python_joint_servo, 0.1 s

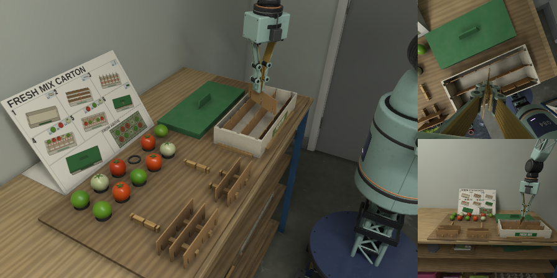R joints -18 20 134 4 26 46, 521 170 171, 1 3 -100, -53 -85 -3, 2. Torso joints 147. Base. Camera 161 1184 695, 39 -72 -58, -88 -48 1
arm.servo_j([-0.311, 0.349, 2.332, 0.074, 0.445, 0.798])
arm.gripper.move(0.002)
torso.move(0.147)
base.move(0.000, 0.000, 0.000)

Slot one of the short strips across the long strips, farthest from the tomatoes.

arm.servo_j([-0.225, 0.342, 2.349, 0.017, 0.441, 0.589])
arm.gripper.move(0.000)
